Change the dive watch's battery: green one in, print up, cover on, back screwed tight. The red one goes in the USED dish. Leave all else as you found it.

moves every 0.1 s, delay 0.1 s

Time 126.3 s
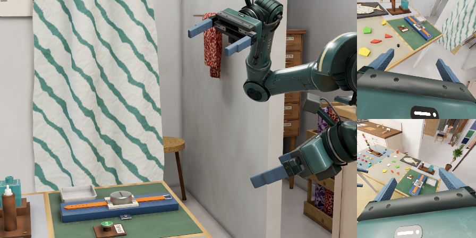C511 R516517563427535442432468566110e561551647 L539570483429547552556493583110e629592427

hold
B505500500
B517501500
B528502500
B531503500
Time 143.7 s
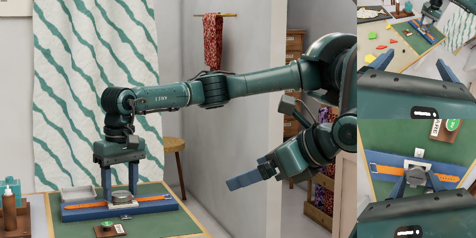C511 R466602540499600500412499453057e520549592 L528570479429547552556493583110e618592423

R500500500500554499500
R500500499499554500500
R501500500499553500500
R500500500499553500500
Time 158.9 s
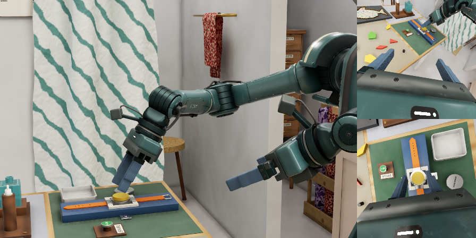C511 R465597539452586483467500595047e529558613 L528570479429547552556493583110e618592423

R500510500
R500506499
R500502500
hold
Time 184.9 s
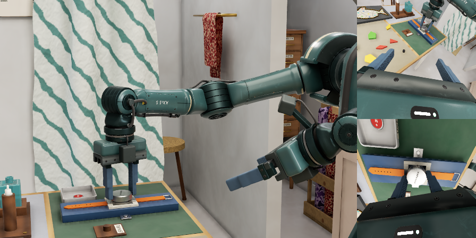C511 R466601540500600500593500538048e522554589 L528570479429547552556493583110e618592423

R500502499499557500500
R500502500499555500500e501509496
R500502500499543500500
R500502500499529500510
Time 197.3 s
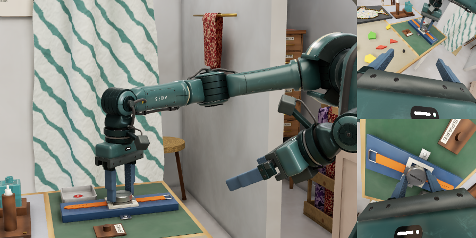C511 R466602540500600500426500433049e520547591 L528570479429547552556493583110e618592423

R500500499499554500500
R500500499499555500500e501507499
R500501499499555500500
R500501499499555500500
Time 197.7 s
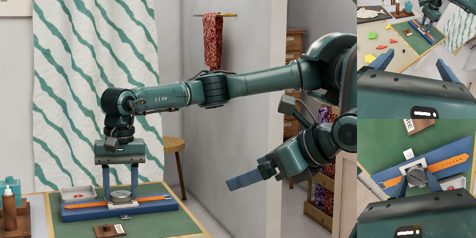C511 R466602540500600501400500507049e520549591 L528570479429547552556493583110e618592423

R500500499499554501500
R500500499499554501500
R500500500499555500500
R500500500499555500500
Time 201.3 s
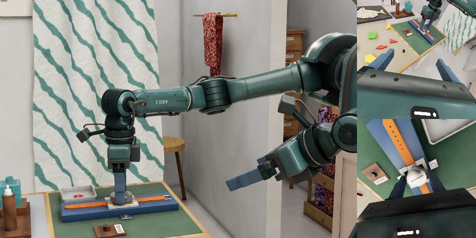C511 R466603540500600500475500597057e521551591 L528570479429547552556493583110e618592423

R500500500500446501500
R500500500500446501500
R500500500501445500500
R500500500501446500500
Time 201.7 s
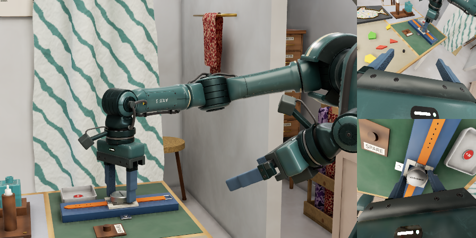C511 R466603540500600500414500551057e521549591 L528570479429547552556493583110e618592423

R500499499500446500500
R500500500500445500500
R500500501500445501500
R500500500501446501500
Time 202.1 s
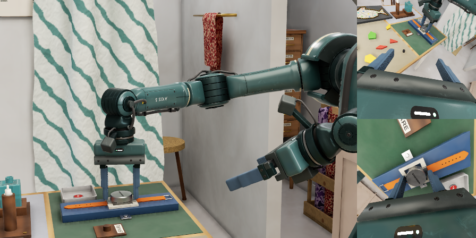C511 R466603540500600500403500475057e520548592 L528570479429547552556493583110e618592423

R500500500501446500500
R500500500501446500500
R500500500500445500500
R500500500500446500500
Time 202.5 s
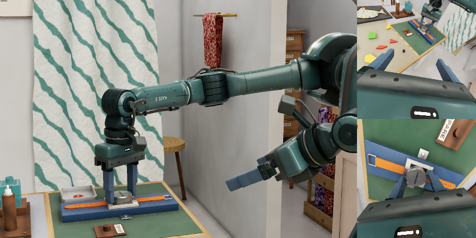C511 R466603539500600500450500413057e520546592 L528570479429547552556493583110e618592423

R500500500501445500500
R500500500501445501500
R500500500500447501500
R500500500500459500500
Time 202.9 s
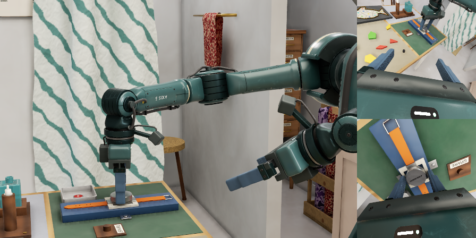C511 R466603540499600500526500403057e520545592 L528570479429547552556493583110e618592423

R500500500500472500479
R500500500500485500500
R500500500500494500500
hold
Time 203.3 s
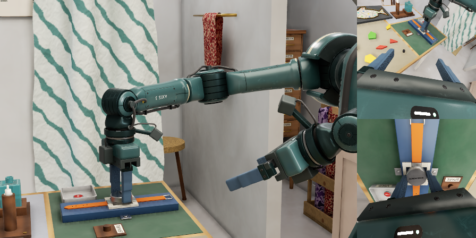C511 R466603540500600500551500414049e520545592 L528570479429547552556493583110e618592423

hold
R500500500500500500500
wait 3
R500500500500522500508e501504500
R500500500500544500500
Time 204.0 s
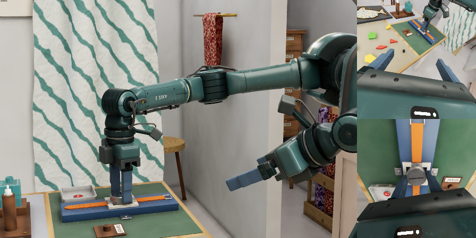C511 R466603540500600500549500413048e520545592 L528570479429547552556493583110e618592423

R500500500500554499500
R500500500499555499500
R500500500499556500500
R500500499499555500500
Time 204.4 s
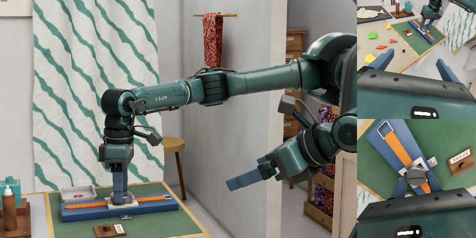C511 R466603540500600500474500404049e520547592 L528570479429547552556493583110e618592423

R500500499499555500500
R500500499499555500500
R500500499499555500500
R500500499499555500500
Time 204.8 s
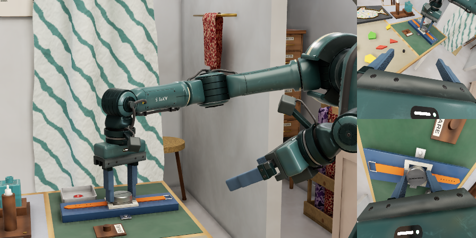C511 R466603540500600500412500452049e520548592 L528570480429547552556493583110e618592423

R500500499499555500500
R500500499499555500500
R500500499499555500500e501507499
R500500499499556500500
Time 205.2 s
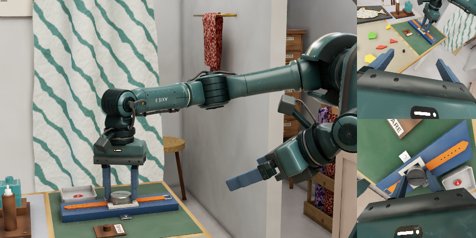C511 R466603540500600500404500529049e521549591 L528570480429547552556493583110e618592423

R500500500499556500500
R500500500499555500500
R500500500499554499500
R500500500499556499500
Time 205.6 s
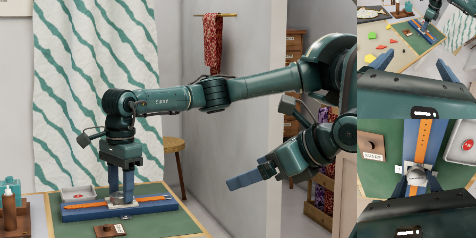C511 R466603540500600500454500589049e521551591 L528570479429547552556493583110e618592423

R500500500500555500500
R500501500500555500500
R500501500499555500500
R500501500499551500500
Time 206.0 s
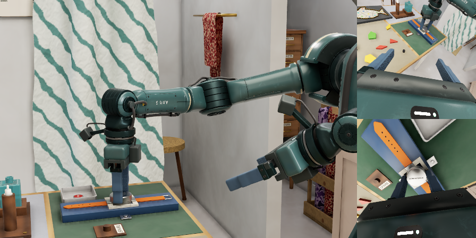C511 R466603540500600500532500595049e521553590 L528570479429547552556493583110e618592423

R500501500499533500500
R500501500500513500500
hold
hold
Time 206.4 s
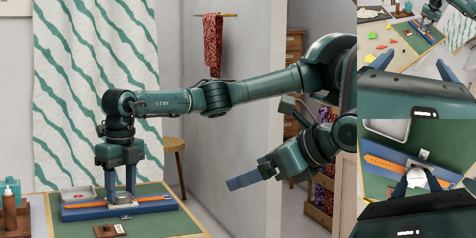C511 R466603540500600500566500575049e521553590 L528570479429547552556493583110e618592423

R500501500499513500490
R500501500499526500500
R500501500499531500500
R500501500500530500500
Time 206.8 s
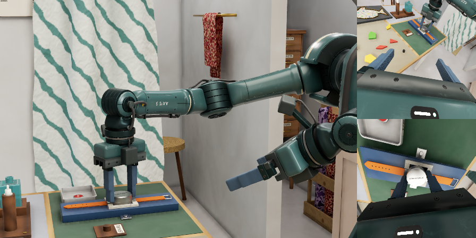C511 R466603540500600500582500557048e521554590 L528570479429547552556493583110e618592423

R500501500500525500500
R500501500499519501500e502507500
R500501500499516501500
R500501500499514501500
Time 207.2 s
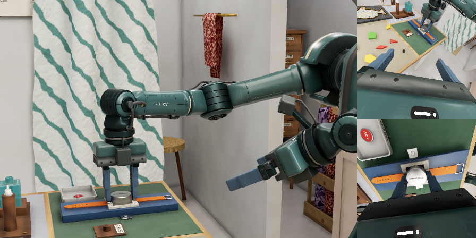C511 R466603540501600500596499527048e522555589 L528569479429547552556493583110e618592423

R499501500500514501500
R499501500500514501500
R499500500500516501500
R499500500500517500500
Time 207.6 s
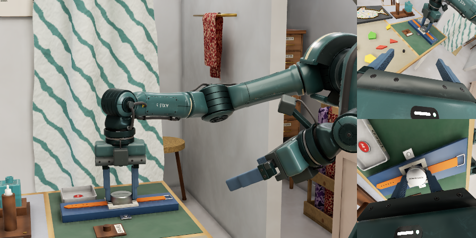C511 R466603539500600500600500509049e522556589 L528570479429547552556493583110e618592423

R499500500500512500500
hold
hold
R499500500499501501511
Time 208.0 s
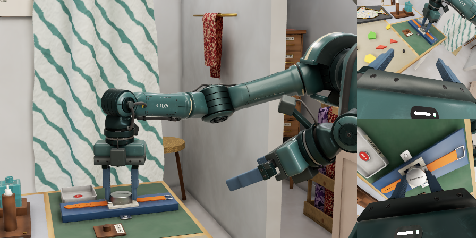C511 R466603540500600500600500497049e522556588 L528570479429547552556493583110e618592423

hold
R500500500500501500500
hold
R500498500
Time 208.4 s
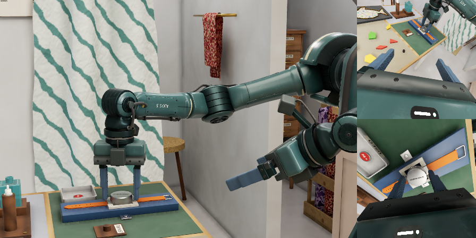C511 R466603540500600500600500497060e522556589 L528570479429547552556493583110e618592423

R500490500
R501480500500499501520
R503474501499496506500
R505473502498492510500
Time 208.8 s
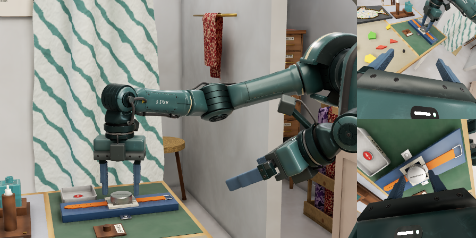C511 R466597540498600500600502498068e522554591 L528570479429547552556493583110e618592423

R507475503498490513500
R507478503498489514500
R507479502498489514500
R508480502498489513500
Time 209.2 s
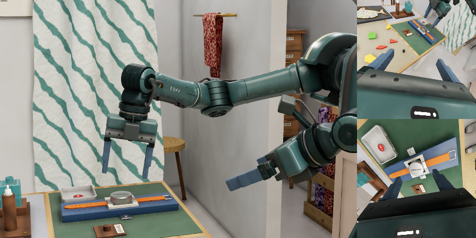C511 R469587541479598495597521512080e524554602 L528570479429547552556493583110e618592423

R508481502498489513500
R507483502499490512500
R505486501499493509500
R503490501499495506500
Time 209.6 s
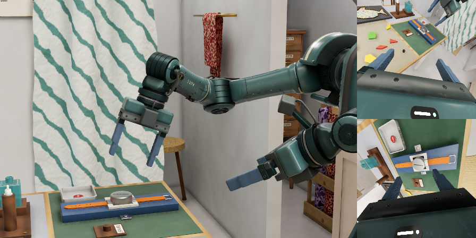C511 R472579542463592488588539525080e526554611 L528570479429547552556493583110e618592423

hold
hold
R500500500
hold
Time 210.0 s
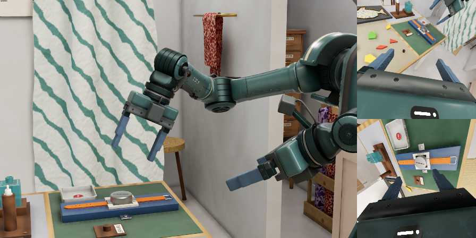C511 R473577542460591486586542528080e527553612 L528570479429547552556493583110e618592423

hold
hold
hold
hold
